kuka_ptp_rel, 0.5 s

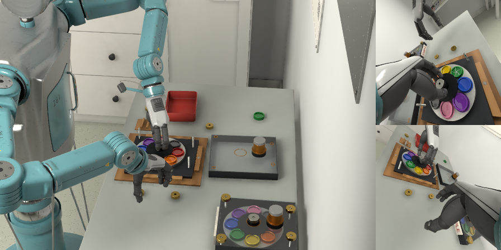R joints 80 74 -80 121 87 -48 -10, 445 -246 93, 1 0 -100, 59 81 1, 70, tips 15 4 124, 23 90 125, 6 90 125. L joints 110 25 -120 118 57 -35 50, 422 2 64, 0 2 -100, -48 88 1, 29, tips 14 -25 124, 24 -69 125, 7 -69 125. Torso joints 268. Base. Camera 690 -1465 1150, -10 82 -57, 99 12 -1

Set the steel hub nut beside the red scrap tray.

R: PTP_REL {A1 0.09, A2 -0.07, A3 0.02, A4 -0.03, A5 0.02, A6 -0.10, A7 0.06}
R: GRIP(70.0)
L: PTP_REL {A1 -5.44, A2 1.22, A3 6.24, A4 -11.16, A5 45.30, A6 -1.03, A7 -68.54}
L: GRIP(31.0)
L: SET_thumb({thumb_x 1.6, thumb_y 1.6, thumb_z -0.1})
L: SET_index({index_x 0.0, index_y -1.5, index_z 1.0})
